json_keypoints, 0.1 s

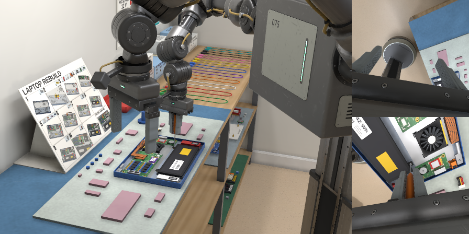R 225 -504 90, 0 0 -100, 63 -77 0, 14. L 531 123 371, 0 0 -100, 34 -94 0, 110. Base. Camera 742 981 766, -31 -88 -37, -95 31 4
{"right": {"points": [225.3, -503.9, 209.8, 214.6, -490.7, 89.8, 235.9, -516.7, 89.8]}, "left": {"points": [530.9, 122.7, 490.6, 553.0, 62.1, 370.3, 508.5, 184.3, 370.9]}, "base": [0.0, 0.0, 0.000]}

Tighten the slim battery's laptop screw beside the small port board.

{"right": {"points": [224.8, -503.9, 210.5, 215.2, -500.4, 90.6, 234.1, -506.9, 90.5]}, "base": [0.0, -0.1, 0.000]}
